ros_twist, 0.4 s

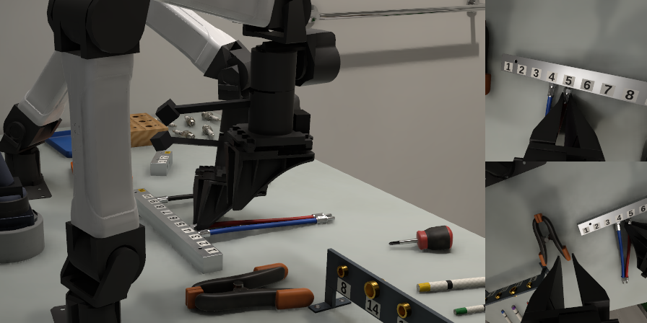R 267 -210 919, -2 0 -100, 8 100 0, 21. L 276 -42 819, -24 -29 -93, -10 96 -27, 10. Camera -97 -1124 1278, 36 88 -30, 93 -37 2

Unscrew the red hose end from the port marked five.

right_twist: {linear: {x: 0.000, y: 0.000, z: 0.000}, angular: {x: 0.00, y: 0.00, z: 0.00}}
right_gripper: {position: 0.021}
left_twist: {linear: {x: -0.003, y: -0.001, z: 0.009}, angular: {x: 0.77, y: 0.10, z: 0.00}}
left_gripper: {position: 0.025}
